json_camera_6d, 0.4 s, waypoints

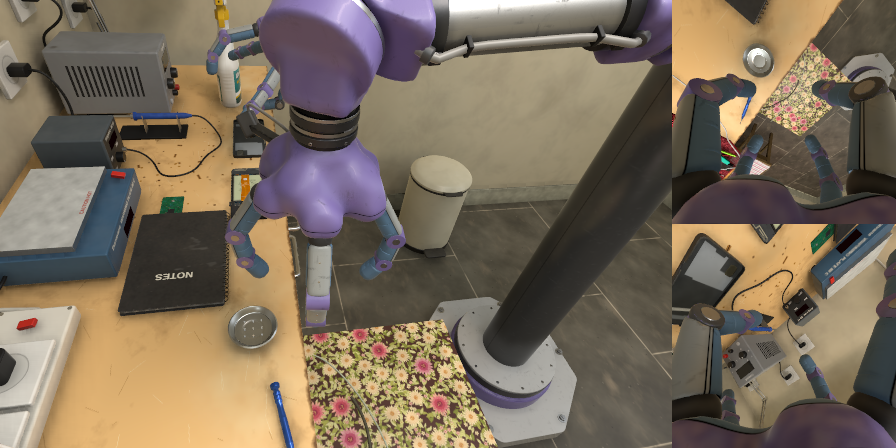R -210 -276 792, -83 51 20, -49 -52 -70, 85, tips 0 -54 178, 144 0 158, 0 50 178, -144 0 158. L -25 51 470, -8 73 68, -4 -69 72, 109, tips 0 65 179, 64 0 179, 0 -64 179, -64 0 179. Camera 1264, 8 -72 -68
{"right": {"position": [-0.210, -0.276, 0.792], "rotation": [0.252, 0.681, -0.688, -0.493, -0.521, -0.697], "gripper": 0.085, "thumb": [0.000, -0.054, 0.178], "index": [0.144, 0.000, 0.158], "middle": [0.000, 0.050, 0.178], "ring": [-0.144, 0.000, 0.158]}, "left": {"position": [-0.025, 0.051, 0.470], "rotation": [-0.996, -0.029, -0.085, -0.042, -0.688, 0.725], "gripper": 0.109, "thumb": [0.000, 0.065, 0.179], "index": [0.064, 0.000, 0.179], "middle": [0.000, -0.064, 0.179], "ring": [-0.064, 0.000, 0.179]}}

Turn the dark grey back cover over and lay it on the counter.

{"right": {"position": [-0.214, -0.255, 0.823], "rotation": [0.192, 0.693, -0.695, -0.836, -0.256, -0.485], "gripper": 0.091, "thumb": [0.000, -0.055, 0.179], "index": [0.145, 0.000, 0.158], "middle": [0.000, 0.055, 0.179], "ring": [-0.145, 0.000, 0.158]}, "left": {"position": [-0.026, 0.051, 0.470], "rotation": [-0.996, -0.029, -0.085, -0.042, -0.688, 0.724], "gripper": 0.110, "thumb": [0.000, 0.064, 0.179], "index": [0.065, 0.000, 0.179], "middle": [0.000, -0.065, 0.179], "ring": [-0.065, 0.000, 0.179]}}
